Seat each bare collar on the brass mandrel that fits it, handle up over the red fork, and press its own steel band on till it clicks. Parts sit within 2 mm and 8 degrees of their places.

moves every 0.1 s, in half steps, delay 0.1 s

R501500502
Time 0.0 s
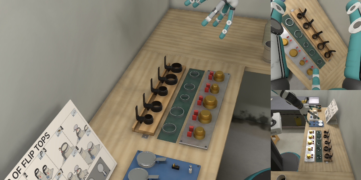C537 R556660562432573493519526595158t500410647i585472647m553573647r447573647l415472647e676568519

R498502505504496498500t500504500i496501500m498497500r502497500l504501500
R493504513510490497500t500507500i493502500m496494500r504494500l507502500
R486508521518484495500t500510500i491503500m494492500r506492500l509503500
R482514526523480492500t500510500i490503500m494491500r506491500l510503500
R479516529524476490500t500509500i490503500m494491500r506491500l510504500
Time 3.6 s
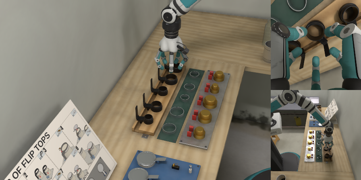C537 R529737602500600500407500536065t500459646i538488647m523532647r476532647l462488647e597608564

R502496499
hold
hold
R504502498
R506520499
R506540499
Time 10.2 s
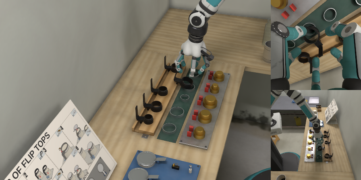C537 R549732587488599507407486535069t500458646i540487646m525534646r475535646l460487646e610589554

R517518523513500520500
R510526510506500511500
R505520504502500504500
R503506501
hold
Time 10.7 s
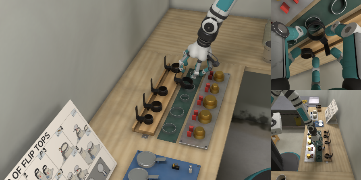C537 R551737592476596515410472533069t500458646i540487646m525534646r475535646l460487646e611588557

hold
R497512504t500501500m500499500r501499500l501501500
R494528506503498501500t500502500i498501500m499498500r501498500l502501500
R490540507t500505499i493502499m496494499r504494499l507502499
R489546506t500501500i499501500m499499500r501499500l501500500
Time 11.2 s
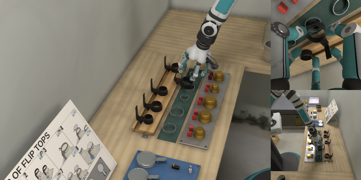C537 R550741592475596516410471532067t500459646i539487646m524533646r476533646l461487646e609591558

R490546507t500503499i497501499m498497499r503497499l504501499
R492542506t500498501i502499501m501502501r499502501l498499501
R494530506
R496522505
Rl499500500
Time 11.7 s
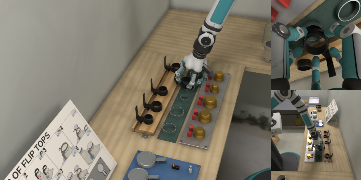C537 R548752594475596516410471532064t500460647i538487646m523532646r477532647l462488647e602600562

hold
R502498499
Rt500502500i498501500m499499500r501498500l502501500
Rt500506500i495502500m497496500r503495500l505502500
hold
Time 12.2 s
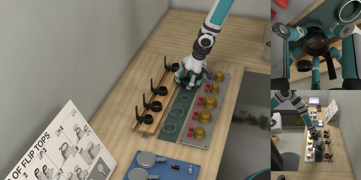C537 R547753594475596516410471532064t500460647i537488647m523532647r477532647l463488647e601601562

Rt500506500i495502500m497496500r503495500l505501500
Rt500506500i495502500m497496500r503495500l505501500
Rt500506500i495502500m497496500r503496500l505501500
Rt500502500i499500500m500499500r501499500l501500500
Rt500504498i495501498m497495498r504495497l505502498
Rt500508496i490503496m494491496r507490495l510503496
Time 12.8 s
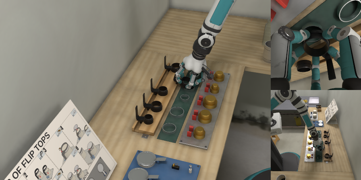C537 R547753594475596516410471532052t500467648i532490647m520528647r480528648l468490647e601601562

Rt500510495i487504494m492489494r509488494l513504494
Rt500510496r508489495l512504495
Rm492490495
hold
Ri488503496m493490496
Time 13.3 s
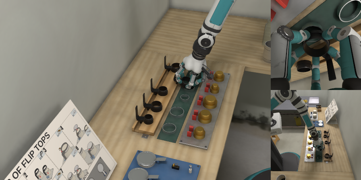C537 R547753594475596516410471532050t500468646i531490646m519527646r481527647l469490646e601601562

hold
R503496501
R503482501
R504466495
R512456480498500496500
R523452463496500493500
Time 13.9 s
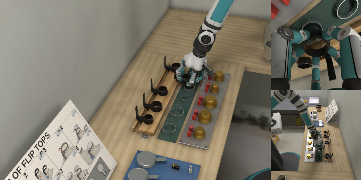C537 R548748593476596516410472532050t500468646i532490646m520527646r481527647l469490646e603598561

R536464440493500488500
R544478425492500484500
R548490420491498482500
R550496419491500482500
R547498423492500484500
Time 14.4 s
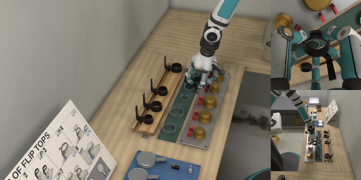C537 R559742576488599510407485533050t500468646i532490646m520527646r481527647l469490646e608589552

R540498431492500486500
R533500446493500488500
R524500464494500492500
R513500482495500496500
hold
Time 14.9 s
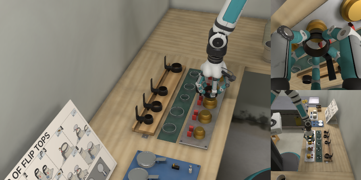C537 R568742561498600504406497534050t500468646i532490646m520527646r481527647l469490646e609587545

hold
R501498502
hold
hold
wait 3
R501516502
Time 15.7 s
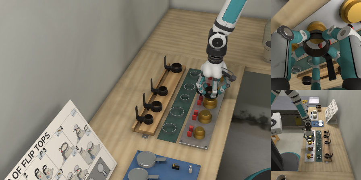C537 R568742561499600504406498534050t500468646i532490646m520527646r481527647l469490646e609587545

R501530502
R503532501
R503526501
R503522501
R503520501t500507498i491502497m494492497r506492497l508502498
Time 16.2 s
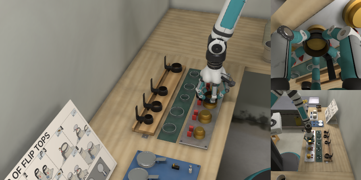C537 R568749561499600504406498534050t500468646i532490646m520527646r481527647l469490646e604591547

R503512501t500502499i497501499m498497499r502497499l503501499
Rt500499500i501500500m500501500r500501500l499500500
hold
Rt500499500i501500500m500501500r499501500l499500500
Rt500499500m501501500
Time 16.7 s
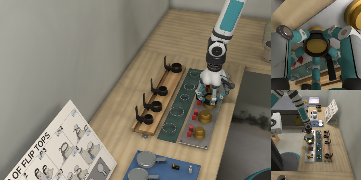C537 R568751561499600504406498534053t500466647i533490647m521529647r480528647l468490646e602593547

Rt500497500i503499500m502502500r498502500l497499500
Rt500493500i505498500m504504500r497504500l495498500
Rt500493500i506497500m504505500
Rt500496500i503498500m502503500
Rt500499500i500499500m499500500
Rt500501500i499500500m499499500
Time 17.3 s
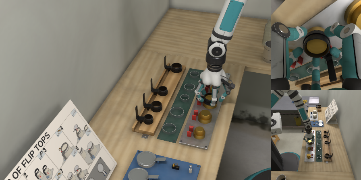C537 R568751561499600504406498534065t500459647i538487647m524533647r477532647l463488646e602593547

Rl499500500
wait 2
R501476502t500499500i501500500m501501500r499501500l498499500
R496450502t500502500i499501500m499499500r501498500l502500500
R484430508498500501500t500505500i496502500m497496500r503495500l505501500
R464426517l505501500
R434440529t500505500i495501500m497496500r503496500l505502500
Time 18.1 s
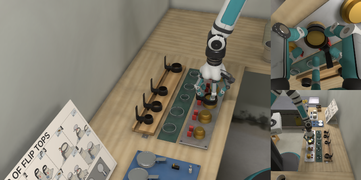C537 R566742561499600503406498534062t500462647i537488646m523532647r477531647l463488647e608587546

R413460537497502499500t500501500i499500500m499499500l501501500
R403480540t500504499i494502498m496495498r504494498l506502498
R402492541497502499500t500501500i499500500m499499500r501499500l501500500
R402498541t500501500i498501500m499498500r501498500l502501500
R403498543498502501500t500504499i495502499m497496499r503496498l505502499
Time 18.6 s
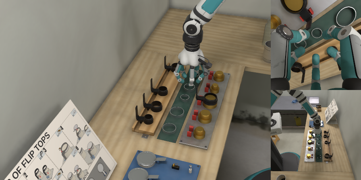C537 R543733570500600501406499535048t500467646i531490646m519526646r482525646l469490646e604591548

R406500541498502501500t500500501i500500501m500500501r499501500l500500501
R415504536
R442512524498500501500t500498501i502499501m502502501l497499501
R470520512r499502501
R489514506
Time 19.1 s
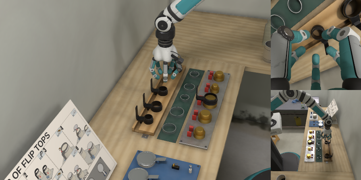C537 R520734580500600499407501536049t500467647i531490647m519526647r481526646l469490647e593606553

R498504501
hold
hold
R503520501
R504542500
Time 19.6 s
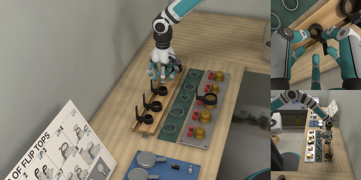C537 R518736580500600499407500536050t500467647i531490647m520526647r481527647l469490647e592608554

R503558501503502501500
R502560499
R502550499
R502532499
R503514501
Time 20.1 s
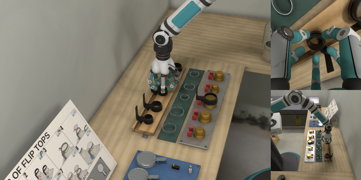C537 R519750580500600500407500537050t500467647i531490647m520526647r481527647l469490647e587616555

hold
hold
R502498499t500503500i498501500m499498500r501498500l502501500
Rt500506500i495502500m497496500r503496500l505502500
Rr503496500
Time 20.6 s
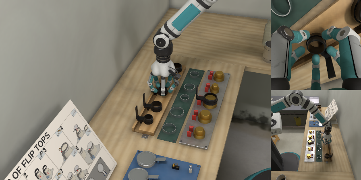C537 R519752580500600501407499537048t500468647i530490647m519526647r481526647l469490647e587618555

Rt500506500i495502500m496496500r503495500l505501500
Rt500506500i495502500m496496500r503495500l505501500
Rt500506500i495502500m497496500r503495500l505501500
Rt500501499i499500499m500500499r501500499l505502499
Rt500505497i495501497m497495497r504495497l505502497
Rt500508496i490502496m494491495r507491495l509503496
